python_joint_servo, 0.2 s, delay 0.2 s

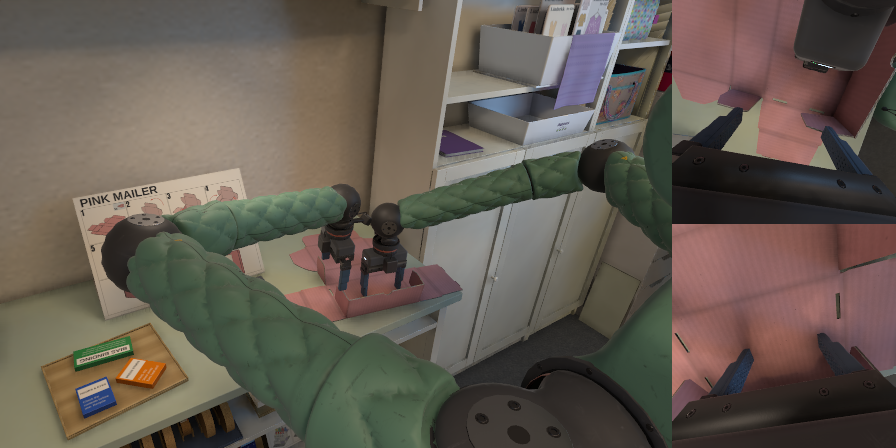R joints 92 31 -113 94 90 -68 66, 807 -103 15, 0 0 -100, -7 -100 0, 90. L joints 89 28 -101 94 81 -75 -25, 831 31 92, 14 -1 -99, -99 5 -14, 110. Torso joints 647. Base. Camera -66 473 782, 78 -39 -49, -42 -91 4
right.servo_j([1.598, 0.545, -1.968, 1.632, 1.566, -1.185, 1.150])
right.gripper.move(0.090)
left.servo_j([1.553, 0.494, -1.759, 1.646, 1.406, -1.308, -0.438])
left.gripper.move(0.110)
torso.move(0.647)
base.move(0.000, 0.000, 0.000)

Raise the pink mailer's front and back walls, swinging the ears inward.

right.servo_j([1.591, 0.543, -1.973, 1.629, 1.559, -1.178, 1.151])
left.servo_j([1.557, 0.465, -1.754, 1.562, 1.433, -1.304, -0.496])
torso.move(0.643)
